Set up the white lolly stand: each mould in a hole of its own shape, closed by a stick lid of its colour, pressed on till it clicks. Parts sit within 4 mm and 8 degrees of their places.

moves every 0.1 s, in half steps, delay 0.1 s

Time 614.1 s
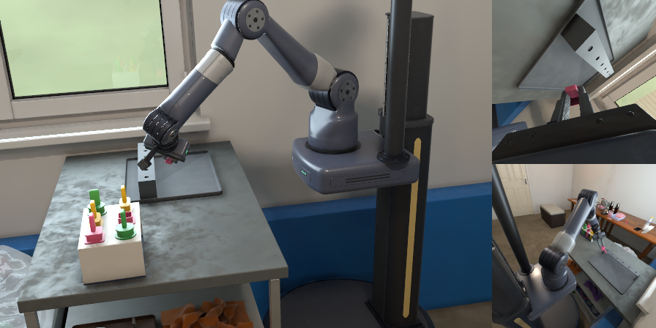C522 R442639621493565575410464523019e499547610

R456476413464512556500
R459472410461512553500
R461466406456512549500
R466460404453512546500
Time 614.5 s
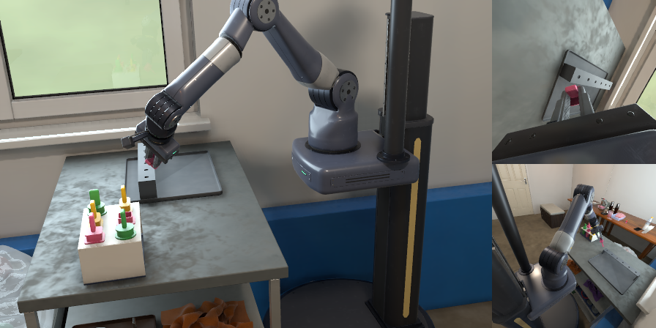C522 R434635604472575560430441541019e506542609

R471456402452512543500
R477452404451512540500
R480446401448514537500
R487444406448512531500
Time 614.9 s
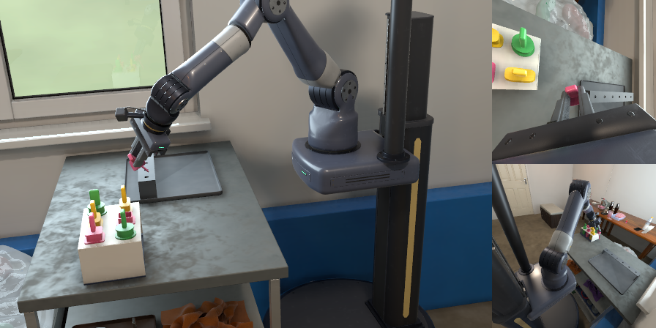C522 R427626582450579536456442568019e512537608

R491440407448510526500
R495436407447510524500
R501436409448510522500
R505446415449508518500
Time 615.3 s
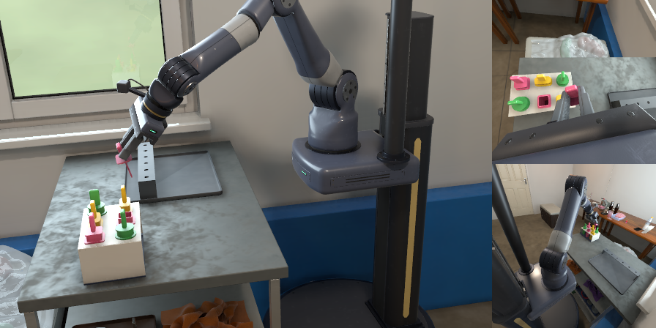C522 R424613561436576510473465590019e517533608

R506464427453506513500
R507500447464504509500
R507532466476502505500
R506556485488500502500
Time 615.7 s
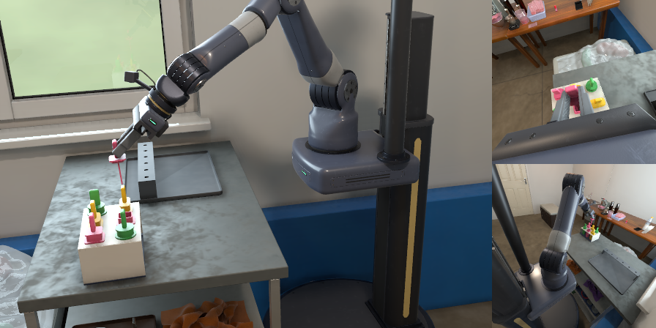C522 R425607543427568488481497598019e521532607

R503560497
R503548503
R503530503
R501516503
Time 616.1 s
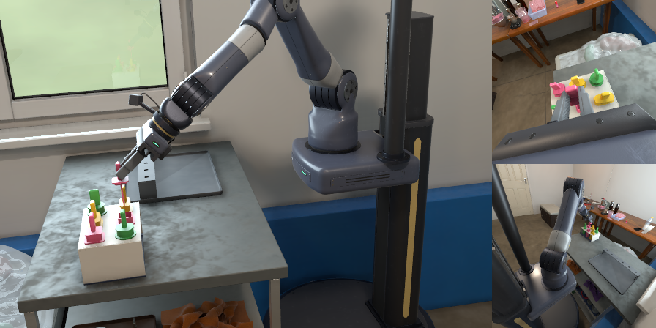C522 R426619542427567486481500598019e518536603

R501506503
hold
hold
R501498503
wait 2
R501518503
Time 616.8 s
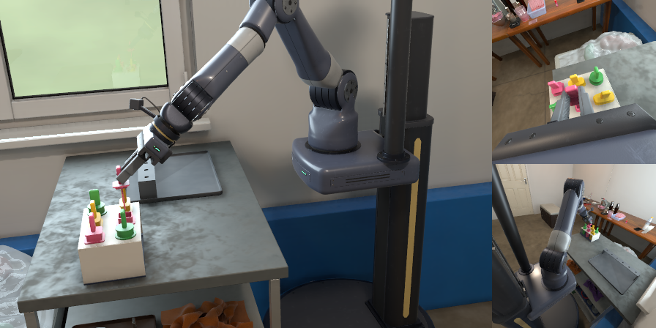C522 R426621542427567486481500598019e517537602

R500538504
R500556504
R501560503
R501552503
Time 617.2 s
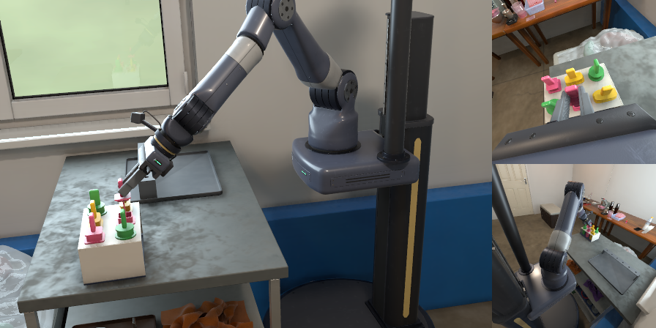C522 R425630542427567486481499598019e515540600

R503538503
R503526503
R501518503
R501518503
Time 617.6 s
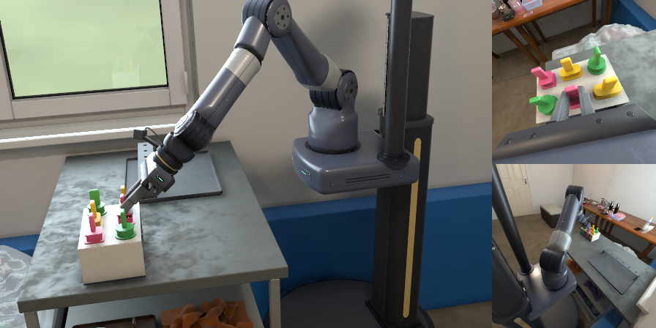C522 R426638542427567486481500598020e513544597

R501522503
R503524503
R502526505
R502514505
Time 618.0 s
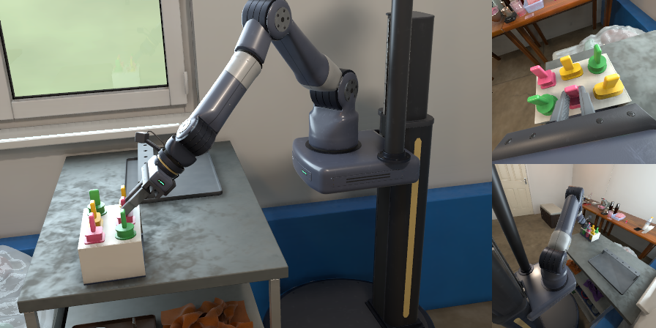C522 R426639542425565486481499598021e512546596

R502500505
R502498505
hold
hold
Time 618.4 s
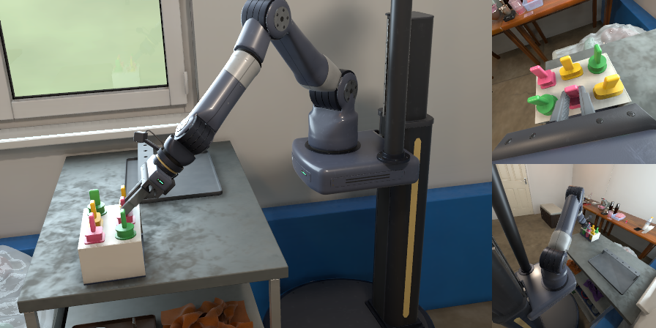C522 R425639542427566486481500598021e512545597

R502498505501502498520
hold
hold
hold
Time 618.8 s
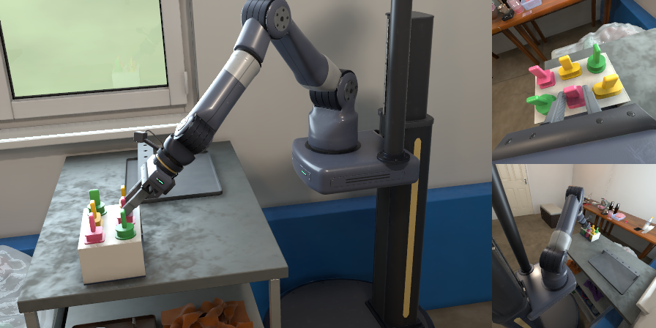C522 R426639542427567486481500598039e512545597

hold
hold
R509490504
R527474507
R543454511
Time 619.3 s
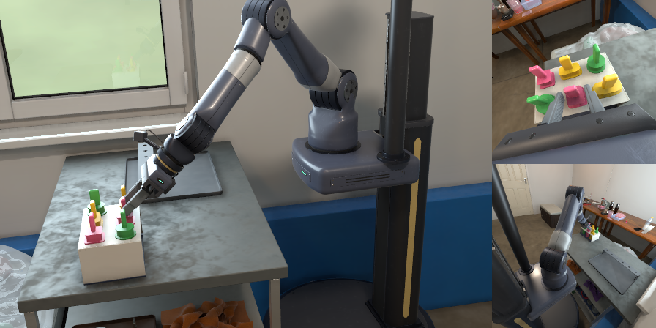C522 R426639542427567487481500598041e513544597

R554436516
R548426520
R536416523
R522416524
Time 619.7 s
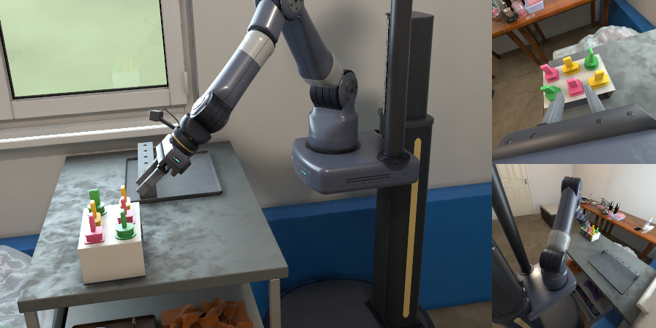C522 R435628545427567486481500598041e522534603

R517430522500500500500
R510448517
R508464512
R503480508
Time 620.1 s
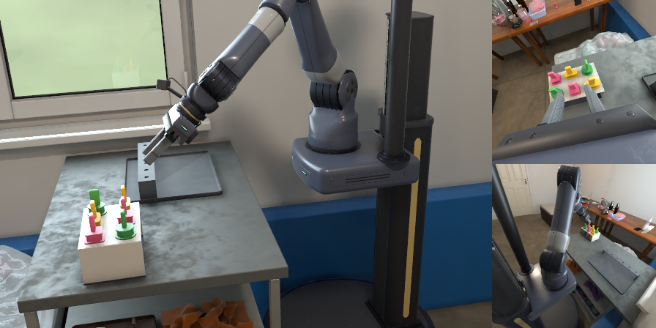C522 R440611549427567486481500598041e529526611

R502490505
hold
hold
hold
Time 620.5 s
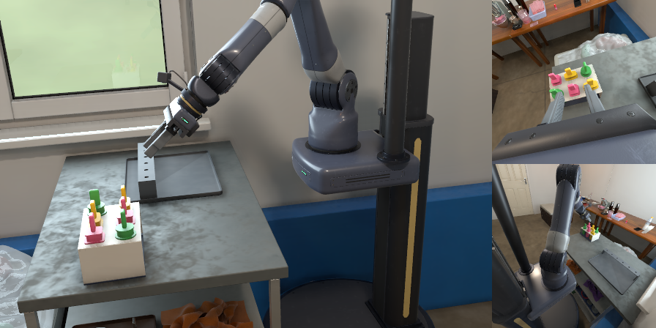C522 R441608550427567486481500598041e530525613

hold
hold
hold
hold
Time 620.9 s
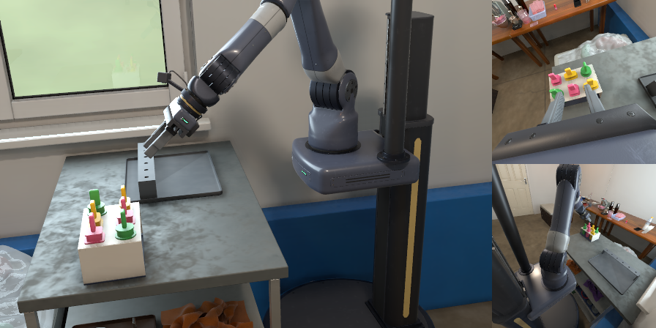C522 R441609550427567486481500598041e530525613

hold
hold
hold
hold
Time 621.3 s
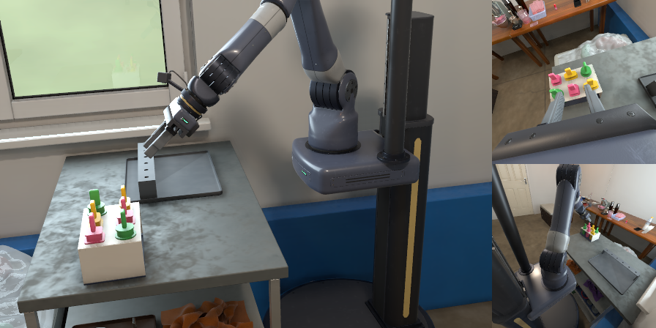C522 R441609550427567486481500598041e530525613

done
